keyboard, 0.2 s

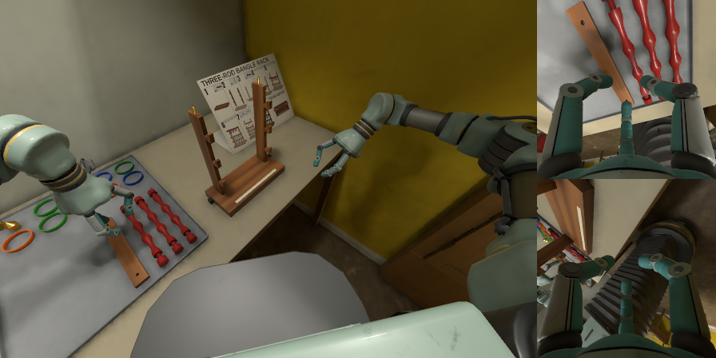R 178 456 442, -60 76 -24, 67 32 -67, 40, tips 0 -28 146, 24 14 146, -24 14 146. L -387 431 243, -1 100 -1, 57 1 82, 45, tips 0 31 146, 27 -15 147, -26 -15 147. Base. Head -10 48. Camera 551, 0 75 66, 100 1 0

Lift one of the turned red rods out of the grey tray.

R> a4 r4 s5 x1 L> a4 s5 B -17 30 -4.5
